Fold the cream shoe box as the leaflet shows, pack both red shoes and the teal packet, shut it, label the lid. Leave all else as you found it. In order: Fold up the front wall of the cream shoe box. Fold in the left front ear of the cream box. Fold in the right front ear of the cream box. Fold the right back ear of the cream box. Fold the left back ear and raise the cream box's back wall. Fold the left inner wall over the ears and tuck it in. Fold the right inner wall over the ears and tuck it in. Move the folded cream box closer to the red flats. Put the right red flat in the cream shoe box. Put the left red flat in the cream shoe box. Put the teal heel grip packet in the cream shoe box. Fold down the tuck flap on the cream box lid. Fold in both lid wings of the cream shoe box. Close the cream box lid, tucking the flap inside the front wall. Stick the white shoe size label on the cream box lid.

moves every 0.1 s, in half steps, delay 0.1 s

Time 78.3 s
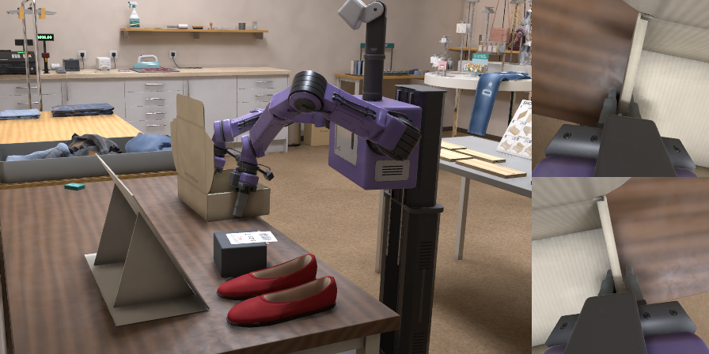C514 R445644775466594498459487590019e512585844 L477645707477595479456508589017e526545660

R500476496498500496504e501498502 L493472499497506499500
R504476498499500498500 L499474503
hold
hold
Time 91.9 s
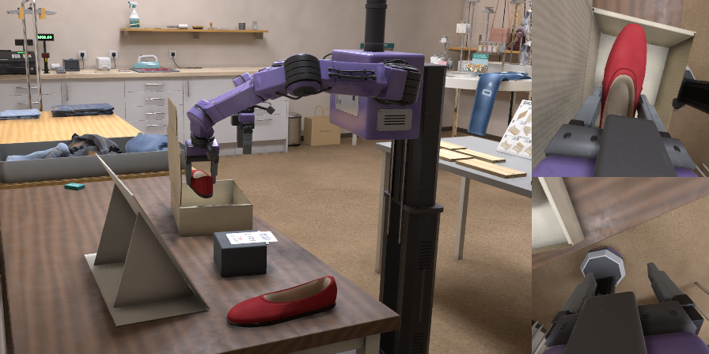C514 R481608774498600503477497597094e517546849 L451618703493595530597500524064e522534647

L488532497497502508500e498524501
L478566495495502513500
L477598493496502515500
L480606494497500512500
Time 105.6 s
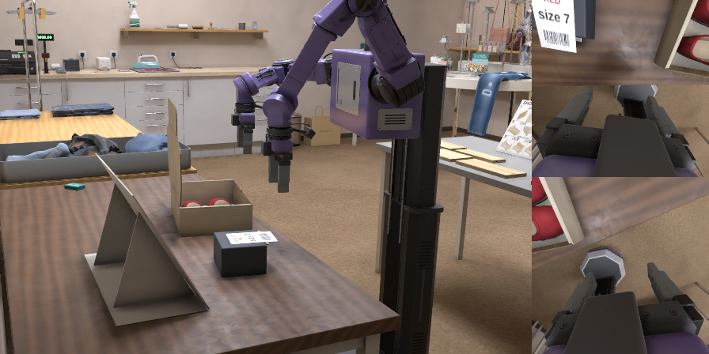C514 R481608774498600503477497597094e517546849 L509608653500600500478499597094e555484642

L502500499
hold
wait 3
L502500499
hold
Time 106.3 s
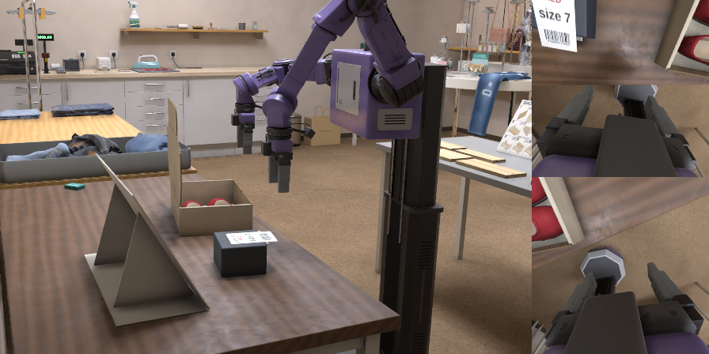C514 R481608774498600503477497597094e517546849 L509608653500600500477500597094e555484642

hold
hold
B500500499
B501500493
B502500482
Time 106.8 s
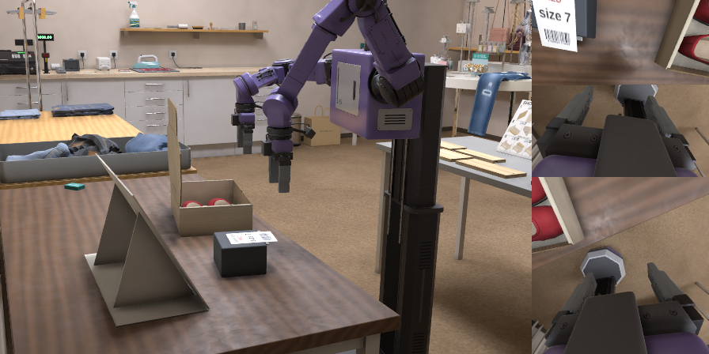C514 R482608774498600503478497597094e517546849 L509608653500600500477500597094e555484642

B504500469
L497500504 B505500458
R500502504 B506500447
B507500438
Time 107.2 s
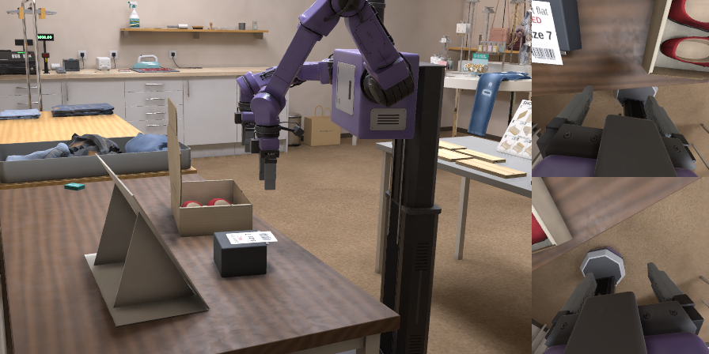C514 R484608785499600503487497599094e525546854 L499608661500600500487500599094e546484646

R502500504 L499500503 B508499430
L501500502500502500500 B508499426
B508499423
R500500500500502500500 B508499421
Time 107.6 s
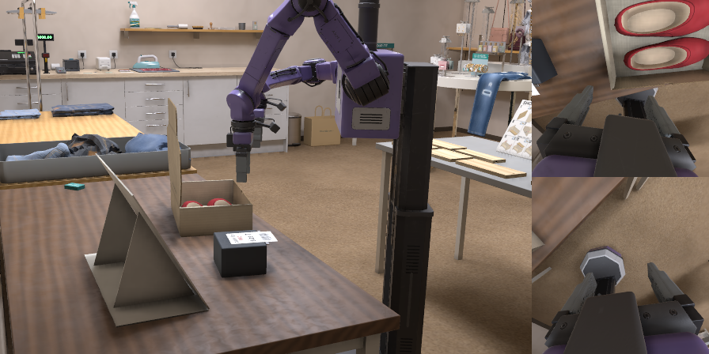C514 R493608806499600503508497600094e547546865 L482609682500600500508500600094e526484656

B508499421
B508499425
B507499431
L500500500 B506499438
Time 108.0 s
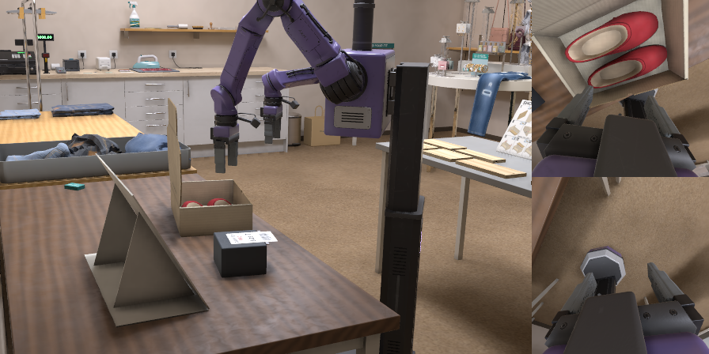C514 R506608824500600503529497596094e573546872 L471609705501600500528500596094e506484673

B505499447
B504499458
B503499470
R499498498 L500500496 B501499482
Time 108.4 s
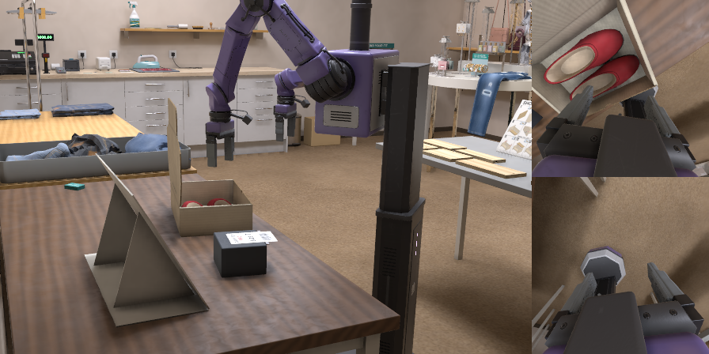C514 R518608836500600503543497590094e592546873 L465609724501600500543500590094e494484687

R498498496500498500500 B502499491
L500500496500498500500 B509499492
B521499485
B533499480
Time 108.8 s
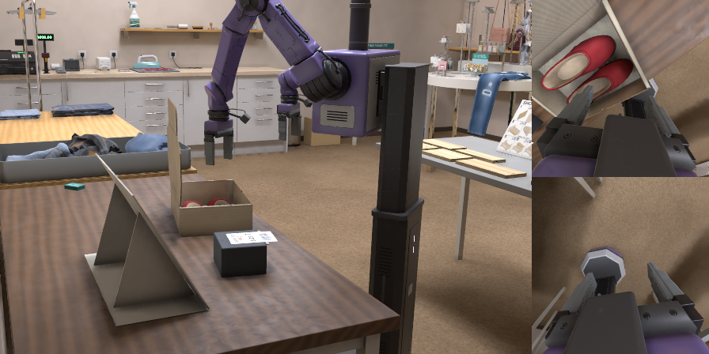C514 R522607840500600503547497588094e597546873 L462608731500600500547500588094e491484692

B544499478
B553499472
R496502502 B560499466
B565498461
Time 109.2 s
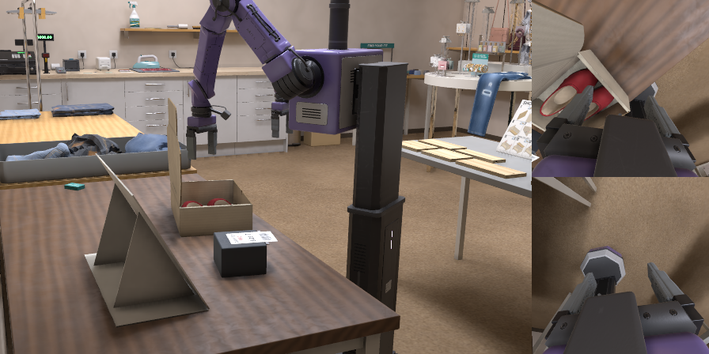C514 R515608855501600503556497583094e594545880 L445609753500600500555500583094e472484709

B567498458
L500500504 B567498457
B565499458
B562499459
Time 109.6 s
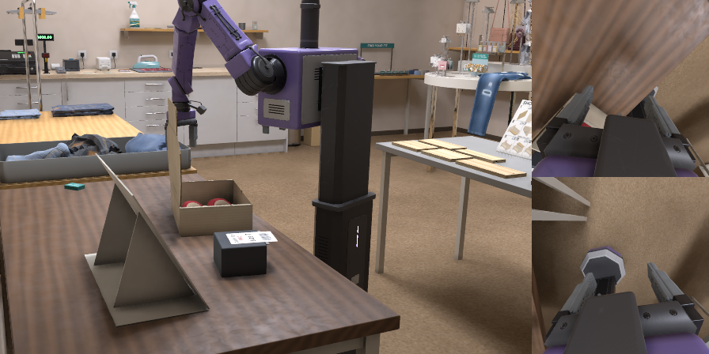C514 R508608875501600503565497576094e589545891 L427609781501600500565500576094e446484738

B555499463
B546500468
B536500475
L505496496 B525501482
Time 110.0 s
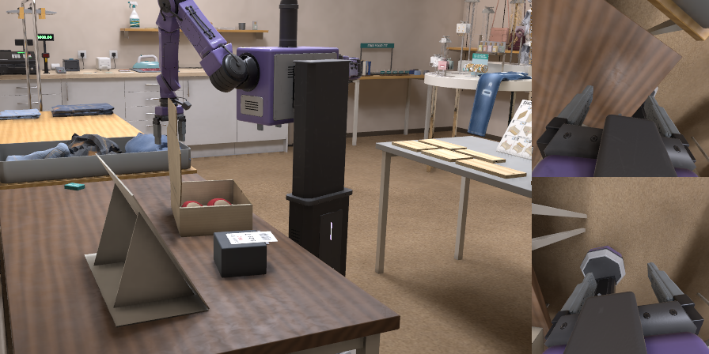C514 R503608897502600502573497568094e586545901 L411609813501600499573500568094e426484765

L504496494 B513501489
hold
R502496495
hold
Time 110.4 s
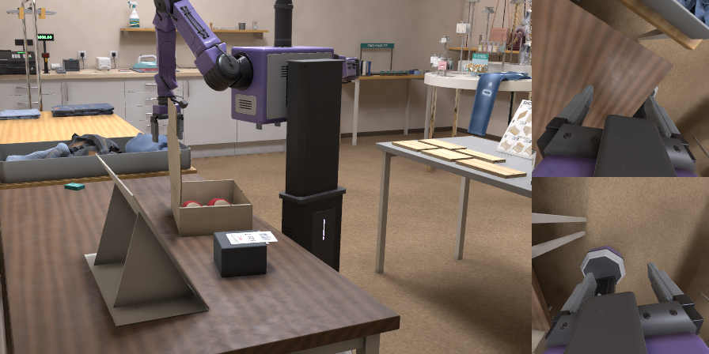C514 R502608900502600502575497566094e585546905 L409609819501600499575500566094e421484773

hold
hold
hold
hold
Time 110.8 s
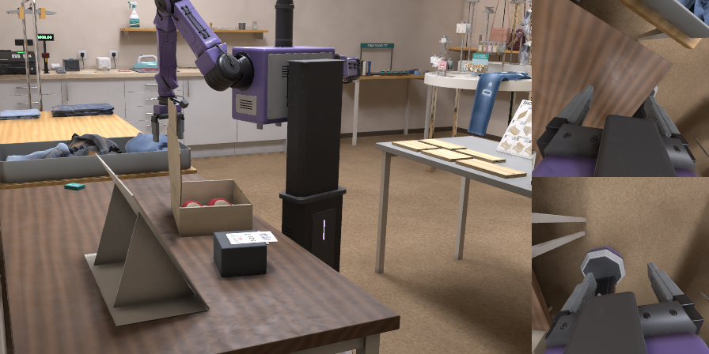C514 R503608900502600503575497566094e585545904 L409608819500600500575500566094e422484773

hold
L468504484 B500500500
L431512471500498500500
L389518454501490502500
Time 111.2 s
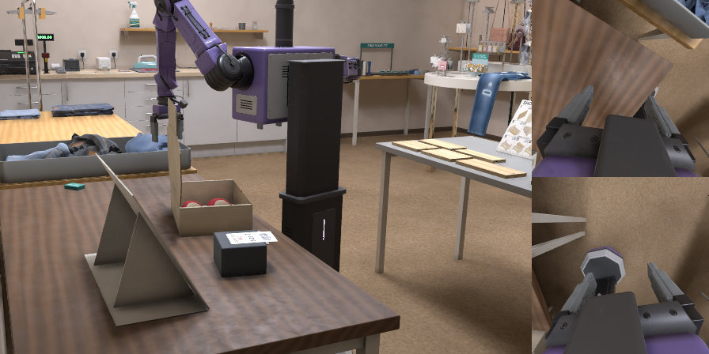C514 R503608900501600503575497566094e586545904 L407609818500600500575500566094e421484773

L367522444504482503500
L357522438504474505500e449538449
L356524436503472507500e450544451
L354524437503472507500
